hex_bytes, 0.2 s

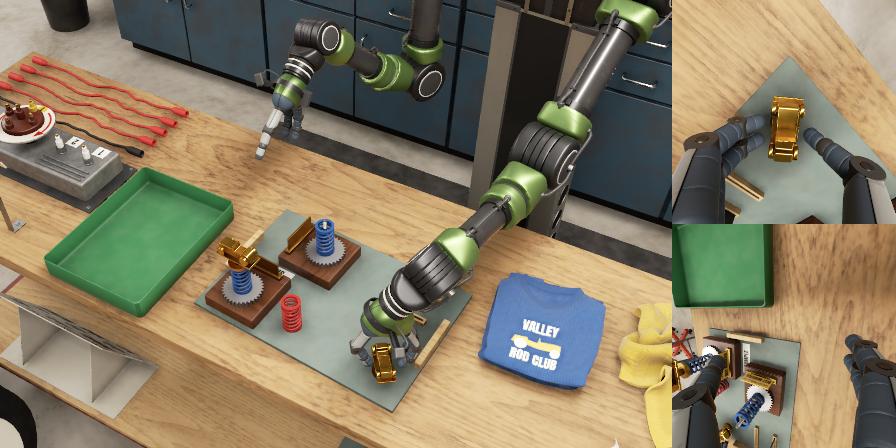R -133 1056 1298, -28 93 -23, 38 33 87, 126, tips 0 -75 145, 12 74 147, -12 74 146. L 81 1178 833, 0 100 0, -99 0 -12, 42, tips 0 30 146, 12 -29 147, -12 -28 147. Base. Camera 1232, 0 71 71, 100 1 0

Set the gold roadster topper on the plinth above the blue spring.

800800800800800800000800800800800800800800800800800800800800800800BF08007BF801800838801800848801800800800
